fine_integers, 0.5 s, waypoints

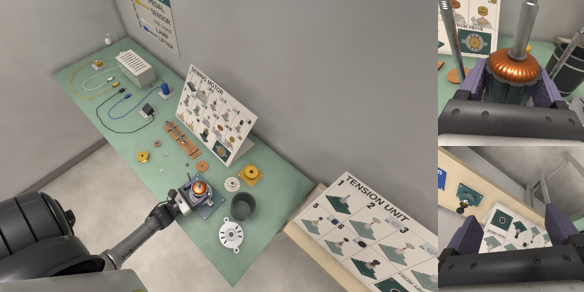R 325 -512 1108, 18 1 -98, -71 69 -13, 94. L 323 277 917, 99 -13 0, -13 -99 0, 67. Base. Head 45 61. Camera 206 46 1731, 34 34 -88, 71 -71 0
32547,-51180,110820,-11740,27274,-979,9400,32287,27682,91692,21542,-1464,21574,6704,0,0,0,7867,10658

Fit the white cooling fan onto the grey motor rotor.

32597,-51178,110834,-11738,27271,-980,9400,32290,27678,91593,21559,-1458,21571,7705,3,-26,-1,7860,10658
